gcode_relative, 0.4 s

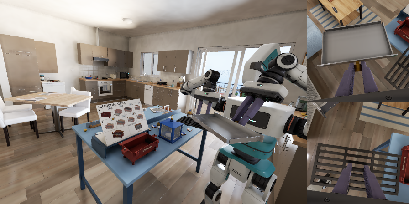R 466 -106 381, 26 10 -96, 34 -94 0, 32. L 541 100 471, 47 -17 -87, -33 -94 0, 19. Base. Camera 1071 290 644, -55 -80 -25, -83 55 7

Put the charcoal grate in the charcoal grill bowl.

T1 G91 G1 X0.0 Y0.0 Z0.0 A0.0 B0.0 C0.0 S0.0
T2 G91 G1 X0.0 Y0.0 Z0.0 A0.0 B0.0 C0.0 S0.1
M100 (base) 75.1 -8.0 -12.5
